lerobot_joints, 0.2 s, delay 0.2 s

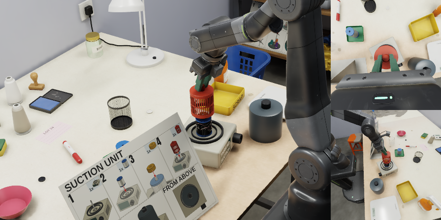R joints 8 19 98 0 42 -1, 520 -131 257, 36 -5 -93, -13 -99 0, 20. Torso joints 421. Camera -373 1040 1157, 56 -62 -56, -78 -63 -8
{"j1.pos": 8.2, "j2.pos": 19.4, "j3.pos": 97.5, "j4.pos": 0.5, "j5.pos": 42.0, "j6.pos": -0.7, "grip.pos": 19, "t1.pos": 420.9}

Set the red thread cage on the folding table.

{"j1.pos": 11.5, "j2.pos": 28.6, "j3.pos": 83.3, "j4.pos": 0.3, "j5.pos": 47.1, "j6.pos": -0.2, "grip.pos": 0, "t1.pos": 420.8}
